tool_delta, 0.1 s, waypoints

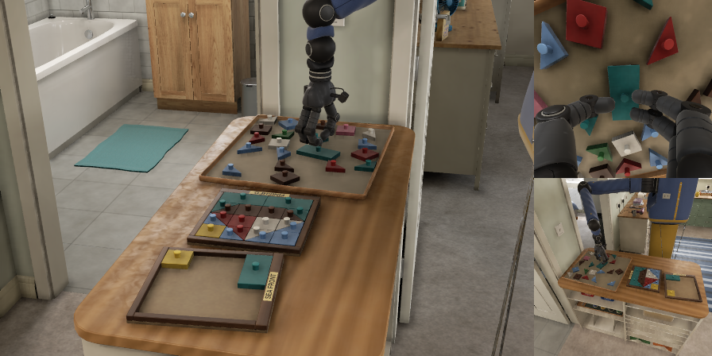R 132 730 1838, 0 100 0, -63 0 -78, 22, tips 0 -23 159, 15 22 160, -15 22 160. Base. Camera 777, -1 42 91, 100 2 0

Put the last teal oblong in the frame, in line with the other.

R499500504500500500494t500504500i500495500m500495500 B500500500
